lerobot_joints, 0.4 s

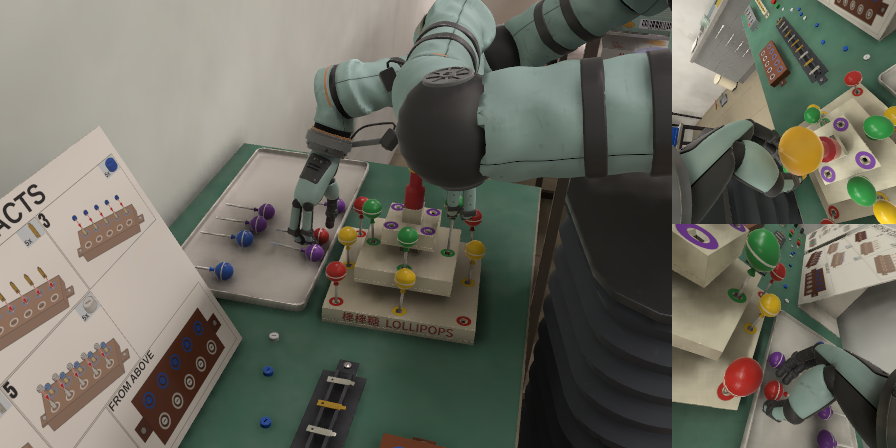R joints 37 37 -38 90 79 -80 7, 486 -158 828, -10 -14 -98, 56 81 -18, 31, tips 13 18 104, 20 62 105, 5 62 105. L joints 82 12 -77 96 137 -130 -116, 310 -62 946, -9 -34 -94, 19 -93 32, 17, tips 12 -23 104, 20 -53 105, 5 -53 104. Torso joints 296. Base. Camera 403 713 1398, 6 -84 -54, -100 -8 2
{"right_j1.pos": 37.3, "right_j2.pos": 37.3, "right_j3.pos": -38.5, "right_j4.pos": 89.7, "right_j5.pos": 78.8, "right_j6.pos": -79.7, "right_j7.pos": 6.6, "right_grip.pos": 39, "right_thumb_x.pos": 12.5, "right_thumb_y.pos": 17.7, "right_thumb_z.pos": 104.1, "right_index_x.pos": 19.9, "right_index_y.pos": 61.6, "right_index_z.pos": 105.2, "right_middle_x.pos": 5.1, "right_middle_y.pos": 61.7, "right_middle_z.pos": 105.1, "left_j1.pos": 82.4, "left_j2.pos": 12.3, "left_j3.pos": -76.6, "left_j4.pos": 95.9, "left_j5.pos": 136.9, "left_j6.pos": -129.8, "left_j7.pos": -115.5, "left_grip.pos": 22, "left_thumb_x.pos": 12.1, "left_thumb_y.pos": -22.9, "left_thumb_z.pos": 104.1, "left_index_x.pos": 20.1, "left_index_y.pos": -53.2, "left_index_z.pos": 105.0, "left_middle_x.pos": 4.8, "left_middle_y.pos": -52.8, "left_middle_z.pos": 104.2, "t1.pos": 296.1, "forward.pos": 0.0, "left.pos": 0.0, "turn_left.pos": 0.0}

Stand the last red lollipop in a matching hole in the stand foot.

{"right_j1.pos": 36.9, "right_j2.pos": 36.9, "right_j3.pos": -38.6, "right_j4.pos": 89.1, "right_j5.pos": 78.2, "right_j6.pos": -78.8, "right_j7.pos": 5.8, "right_grip.pos": 20, "right_thumb_x.pos": 13.6, "right_thumb_y.pos": 29.4, "right_thumb_z.pos": 102.7, "right_index_x.pos": 19.4, "right_index_y.pos": 54.5, "right_index_z.pos": 104.3, "right_middle_x.pos": 5.0, "right_middle_y.pos": 54.9, "right_middle_z.pos": 104.2, "left_j1.pos": 80.0, "left_j2.pos": 11.5, "left_j3.pos": -76.4, "left_j4.pos": 95.3, "left_j5.pos": 134.9, "left_j6.pos": -130.7, "left_j7.pos": -115.3, "left_grip.pos": 4, "left_thumb_x.pos": 13.5, "left_thumb_y.pos": -35.1, "left_thumb_z.pos": 100.6, "left_index_x.pos": 18.1, "left_index_y.pos": -45.2, "left_index_z.pos": 103.0, "left_middle_x.pos": 5.8, "left_middle_y.pos": -47.7, "left_middle_z.pos": 103.2, "t1.pos": 295.7, "forward.pos": 0.1, "left.pos": 0.0, "turn_left.pos": 0.0}
